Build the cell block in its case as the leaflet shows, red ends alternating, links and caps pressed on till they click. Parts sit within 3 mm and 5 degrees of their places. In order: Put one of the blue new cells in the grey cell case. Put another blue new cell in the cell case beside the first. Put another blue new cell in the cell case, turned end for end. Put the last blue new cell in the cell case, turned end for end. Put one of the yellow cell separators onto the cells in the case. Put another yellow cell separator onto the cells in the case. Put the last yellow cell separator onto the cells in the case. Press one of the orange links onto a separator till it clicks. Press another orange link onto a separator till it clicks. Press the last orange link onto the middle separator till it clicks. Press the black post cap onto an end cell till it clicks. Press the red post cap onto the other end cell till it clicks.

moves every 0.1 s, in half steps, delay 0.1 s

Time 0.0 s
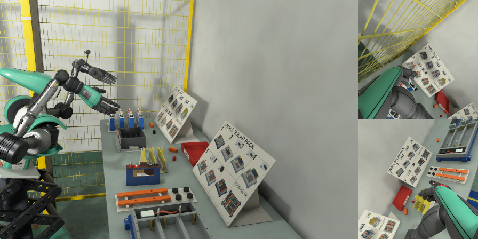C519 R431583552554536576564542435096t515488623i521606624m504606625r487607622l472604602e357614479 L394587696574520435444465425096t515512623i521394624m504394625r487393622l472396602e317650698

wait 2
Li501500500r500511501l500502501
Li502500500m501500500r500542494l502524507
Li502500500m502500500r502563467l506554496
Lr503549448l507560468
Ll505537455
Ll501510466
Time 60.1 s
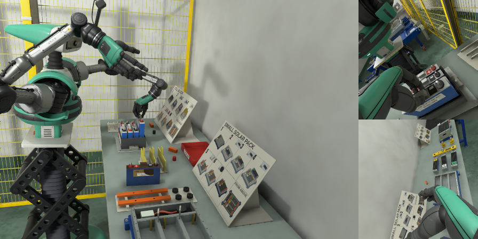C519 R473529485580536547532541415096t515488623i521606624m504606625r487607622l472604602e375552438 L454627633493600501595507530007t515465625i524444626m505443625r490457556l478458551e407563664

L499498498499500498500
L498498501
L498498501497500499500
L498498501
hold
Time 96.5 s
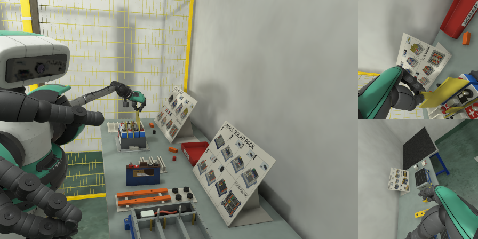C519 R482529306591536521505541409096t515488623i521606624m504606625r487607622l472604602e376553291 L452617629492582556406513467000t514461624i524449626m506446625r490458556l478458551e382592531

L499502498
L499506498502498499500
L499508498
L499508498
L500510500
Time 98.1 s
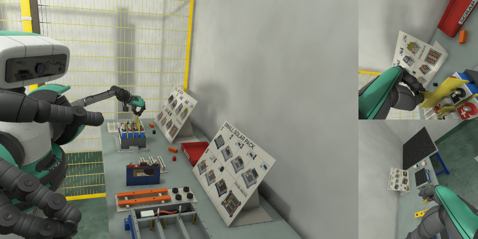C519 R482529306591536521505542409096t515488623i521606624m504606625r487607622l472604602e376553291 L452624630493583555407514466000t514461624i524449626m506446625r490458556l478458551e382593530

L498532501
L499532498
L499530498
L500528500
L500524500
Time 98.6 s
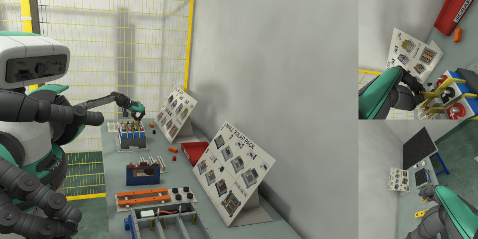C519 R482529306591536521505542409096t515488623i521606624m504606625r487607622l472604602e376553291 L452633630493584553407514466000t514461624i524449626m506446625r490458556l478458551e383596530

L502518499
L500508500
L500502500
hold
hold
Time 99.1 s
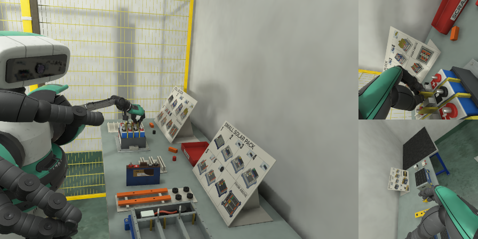C519 R482529306591536521505542409096t515488623i521606624m504606625r487607622l472604602e376553291 L452637630494584553407514466000t514461624i524449626m506446625r490458556l478458551e383596530

L500498500t502490497i499505498m500504498
L500496500t501500500i501500500m500501500
L502492499t500501500i500499500m500499500
L502488496t500501500i500498500m500498500
L509472484497500499500t500501500i500498500m500497500
L520460465494500499500t500502500i500497500m500497500
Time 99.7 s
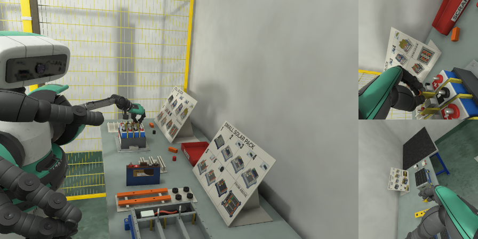C519 R482529306591536521505541409096t515488623i521606624m504606625r487607622l472604602e376553291 L452635630493585553407514466003t514464625i524447626m506445625r490458556l478458551e383596530

L541466431489498498500t500507500i500487501m500492500r500500503l500501503e483500492
L554480405485496496500t501512500i500485500m500487500r500501503e481508489
L564488394484494494500t501516499i499483499m500483500r500502507l501502506e486510490
L566494390481496493500t501513499i499487499m500487500r500501505l501501503e494508494
L567496389481496493500i500492499r500500504l500500503e501506497
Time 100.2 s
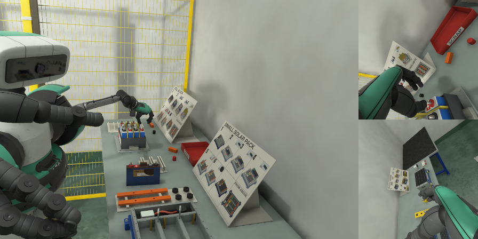C519 R482529306591536521504542409096t515488623i521606624m504606625r487607622l472604602e376553291 L465629608495590544409514462035t515478624i524429626m506428625r490460562l478460556e379597528

L565498389481496493500t500503500r500500502l500500502e506506501
L566496387481496493500r500500502e512506504
L566498390481496493500r500500502e517502508
L567498389481496493500l500500501e525496512
L566502390481496493500e528496513
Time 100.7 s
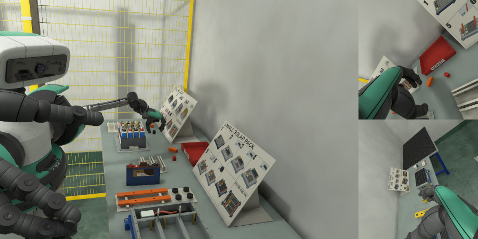C519 R482529306591536521505542409096t515488623i521606624m504606625r487607622l472604602e376553291 L482628578499596529411513456045t515483624i524423625m506423625r490460565l478460558e380598528

L566500390481496493500e534494515
L564500391481496493500l501501501e538488517
L563502390481496493500e545484520
L563502390483496492500e547468524
L564502391483496492500e558440528
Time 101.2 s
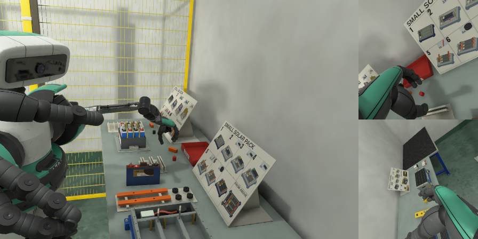C519 R482529306591536521505541409096t515488623i521606624m504606625r487607622l472604602e376553291 L499629549504599513414510450045t515483624i524423625m506423625r490460566l479461560e390595532

L566502390483496492500e563420530
L565506389483496492500e578422522
L564506387482496491500
L565506389482496491500
L564506391483496492500
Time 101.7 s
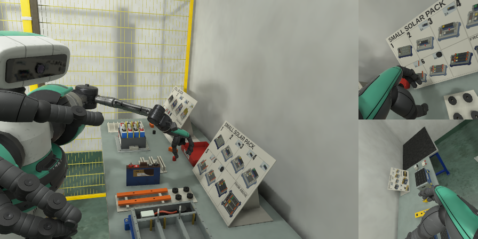C519 R482529306591536521505541409096t515488623i521606624m504606625r487607622l472604602e376553291 L517630519511599499417509445045t515483624i524423625m506423625r490460566l479461560e408578538

L564508391483496492500
L563508390483494492500
L563510390482494491500
L563510390483496490500
L561512391484496491500
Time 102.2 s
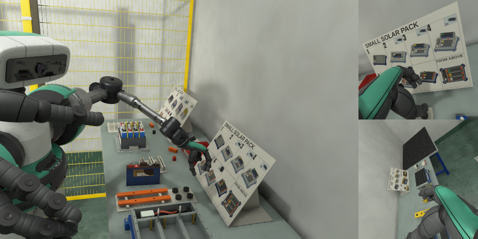C519 R482529306591536521504541409096t515488623i521606624m504606625r487607622l472604602e376553291 L534633489519597484420506441045t515483624i524423625m506423625r490460566l479461560e435568533

L561512391484496491500
L562514393483496490500
L562516393483496490500
L562518393483494490500e576514427
L562520393486494490500e574514416
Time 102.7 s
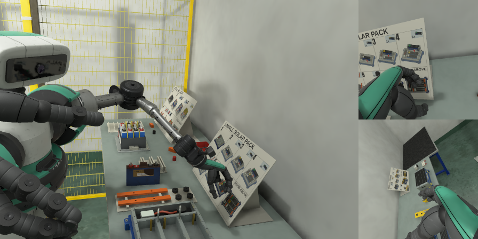C519 R482529306591536521504541409096t515488623i521606624m504606625r487607622l472604602e376553291 L551637459527592471423503437045t515483624i524423625m506423625r490460566l479461560e459568518

L562522393486496490500e564524416
L562526395485496488500e556532411
L561534398485494488500e550540403
L561538398485494488500e539546401
L554552408488496489500e529556401
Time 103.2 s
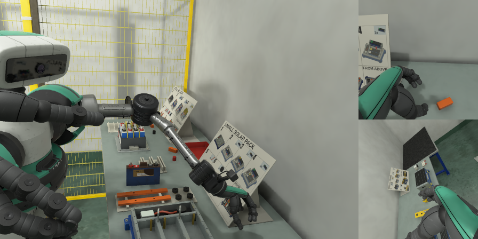C519 R482529306591536521504541409096t515488623i521606624m504606625r487607622l472604602e376553291 L568644430536584461426501433045t515483624i524423625m506423625r490460566l479461560e476574494

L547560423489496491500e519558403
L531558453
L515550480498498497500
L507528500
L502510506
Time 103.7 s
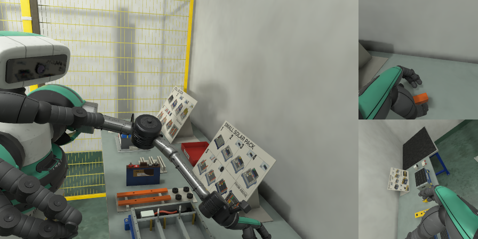C519 R482529306591536521504542409096t515488623i521606624m504606625r487607622l472604602e376553291 L576658415541580456427500432045t515483624i524423625m506423625r490460566l479461560e480587473

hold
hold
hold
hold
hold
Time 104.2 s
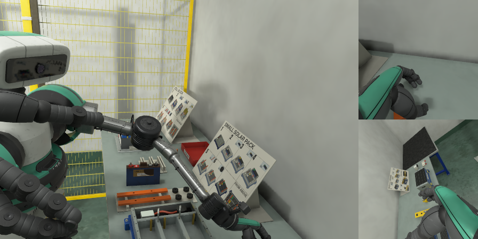C519 R482529306591536521505542409096t515488623i521606624m504606625r487607622l472604602e376553291 L576658416542580456427500431045t515483624i524423625m506423625r490460566l479461560e480589473

hold
L497480502504500502500
L491464504507500507500
L477468508518502517500
L463486513528502527500
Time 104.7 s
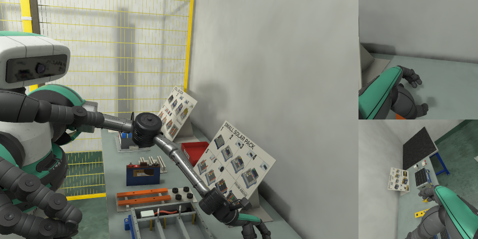C519 R482529306591536521505542409096t515488623i521606624m504606625r487607622l472604602e376553291 L575654416539583459427500431045t515483624i524423625m506423625r490460566l479461560e480586474

L457500512533502531500e504474485
L461508510529502529500e504480478
L474520508521502520500
L486528505512502511500
L495522503
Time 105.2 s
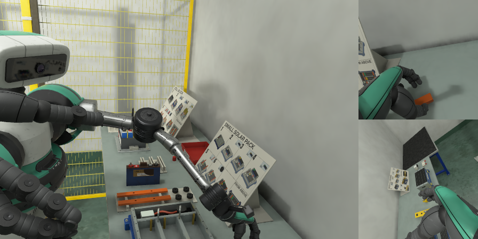C519 R482529306591536521505542409096t515488623i521606624m504606625r487607622l472604602e376553291 L565656420519596480426500433045t515483624i524423625m506423625r490460566l479461560e481581471

hold
hold
hold
L499510498t500494500i500505500m501505500
L497524499t500489500i500511500m501511500
L497532499500498500500t500489500i500511500m500512500
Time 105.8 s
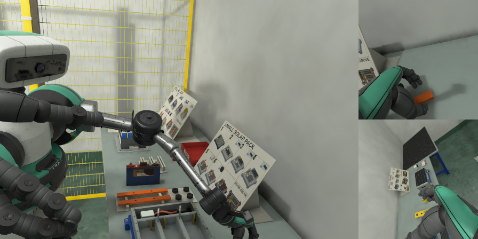C519 R482529306591536521505542409096t515488623i521606624m504606625r487607622l472604602e376553291 L565660420518597481426501433039t515480624i524426625m506426625r490460566l479461560e481583470

L498530501t500489500i500511500m500511500
L500520500t500498499i499501500m500502499
L500514500t501489497i499505499m500505498r500500498l500499498
Lt502481493i498509497m499509496r500500497l500500497
Lt502477492i499512496m499512495l501500497
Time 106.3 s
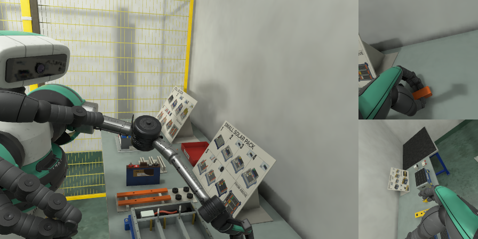C519 R482529306591536521505542409096t515488623i521606624m504606625r487607622l472604602e376553291 L565666420518597481426501432016t515468623i523437625m506437624r490460565l479461559e481587468

Lm499511496r500500497l501500497
Lr500500497
Lr500500497l500500498
Lr500500497l500500498
Ll500500498
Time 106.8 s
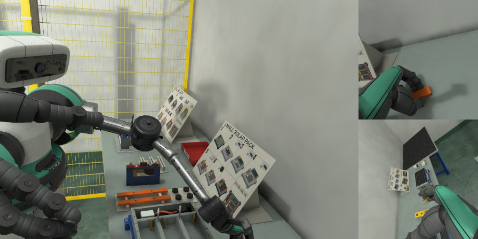C519 R482529306591536521505542409096t515488623i521606624m504606625r487607622l472604602e376553291 L565665420518597481426501432015t515468623i524438625m506438624r490460560l479461555e481587467

Lr500499497l500499498
L498496501
L498468501
L496434508r499499499l500499499e506456530
L482414534500496500500e502438559
L464412565500490500500e494436584
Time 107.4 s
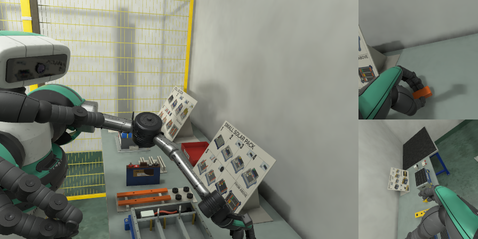C519 R483529306591536521505542409096t515488623i521606624m504606625r487607622l472604602e376553291 L564659421518596481426501432015t515468623i524438625m506438625r490459557l479459552e481582471

L452424586498486501500m500511495r500498499l500499499
L444440599499484503500
L441452605499482503500
L440460608501482502500e453466595
L439468609501482502500
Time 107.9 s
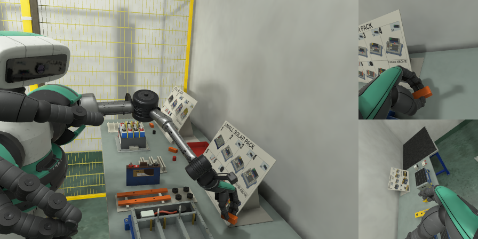C519 R482529306591536521505542409096t515488623i521606624m504606625r487607622l472604602e376553291 L552641443521596483436500423015t515467623i524438625m507438625r490457556l478458551e475570496

L439472609501482502500
L438476612499482503500
L438478612499482503500e422492582
Re497498502 L436480613501482502500e417496573
L438482612501482502500e412506567
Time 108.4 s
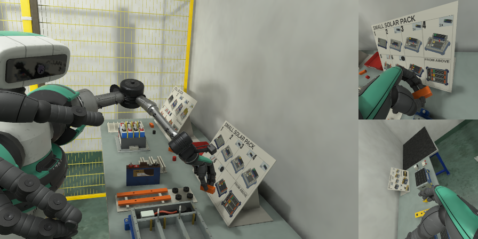C519 R482529306591536521505542409096t515488623i521606624m504606625r487607622l472604602e376553291 L536634472523596486449500414015t515467623i524438625m507438625r490457556l478458551e458565519

L438482612501482502500e404510562
L436486613501482502500e401518553
L436488613501480502500
L438488612500480500500
L438490612500482500500
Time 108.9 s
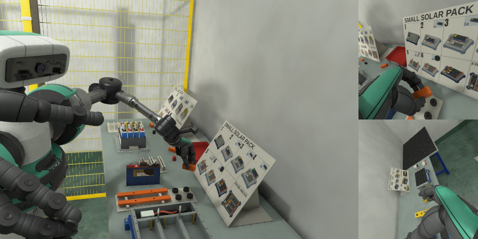C519 R482529306591536521505542409096t515488623i521606624m504606625r487607622l472604602e375552291 L519630502524597491464500407015t515467623i524438625m507438625r490457556l478458551e432569534

L438490612501482502500
L438490612501482502500
L437492610501482502500e407538498
L437492610500480500500
L440494611500480500500
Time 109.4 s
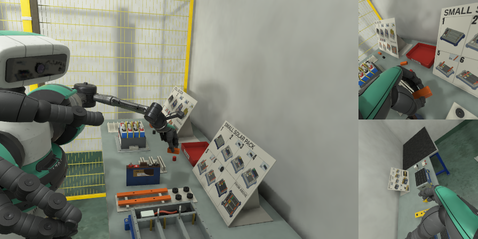C519 R482529306591536521505542409096t515488623i521606624m504606625r487607622l472604602e376552291 L503627531525597494480499402015t515468623i524438625m507438625r490457556l478458551e405578538

L438494612501482502500
L438496612501482502500e441520484
L438496612502480499500e450520483
L438496612502480499500e456516484
L438498612501482502500e468508488
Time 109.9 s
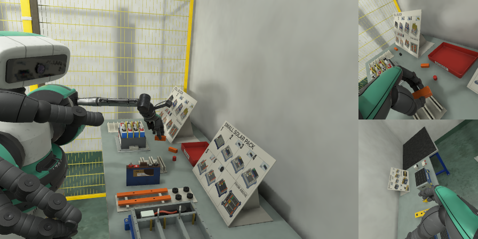C519 R482529306591536521505542409096t515488623i521606624m504606625r487607622l472604602e376552291 L486626561525597498497499400015t515468623i524438625m507438625r490457556l478458551e387584534

L437500610501482502500e476510490
L440498611502482499500
L440500611502480499500
L440502611501480502500
L439504609501482502500e509502503
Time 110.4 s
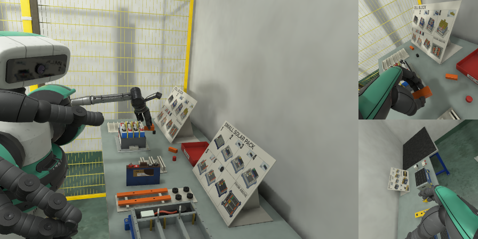C519 R482529306591536521505542409096t515488623i521606624m504606625r487607622l472604602e376553291 L470626591525597502513499401015t515468623i524438625m507438625r490457556l478458551e382586532

L441506605502482499500
L445510597502482499500
L462518572503488501500
L479524541503494501500
L494516516501496502500
